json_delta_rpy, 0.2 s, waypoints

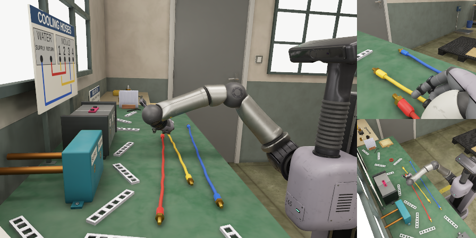R 494 -395 904, 27 -71 -65, -93 -37 2, 22, tips 12 15 105, 12 64 106, 5 36 62, -9 34 55. Base. Camera 565 587 1184, -14 -96 -23, -99 14 4

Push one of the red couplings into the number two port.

{"arm": {"position": {"x": -11.7, "y": -16.8, "z": -22.4}, "rotation": {"roll": 1.4, "pitch": 0.8, "yaw": -1.0}, "grip": 0.18, "thumb": {"thumb_x": 0.0, "thumb_y": 5.0, "thumb_z": 0.0}, "index": {"index_x": 0.0, "index_y": -7.0, "index_z": 0.0}, "middle": {"middle_x": 0.0, "middle_y": 0.0, "middle_z": 0.1}, "ring": {"ring_x": 0.0, "ring_y": 0.1, "ring_z": 0.0}}}
